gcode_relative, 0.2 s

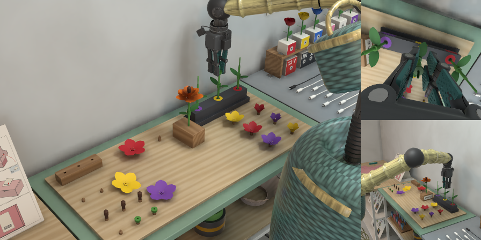R 779 -369 190, 0 1 -100, -7 -100 -1, 17. Base. Camera -335 905 1126, 59 -58 -57, -70 -72 0

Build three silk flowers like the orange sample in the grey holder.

G91 G1 X-0.4 Y0.2 Z-1.4 A0.0 B0.0 C0.0 S11.3
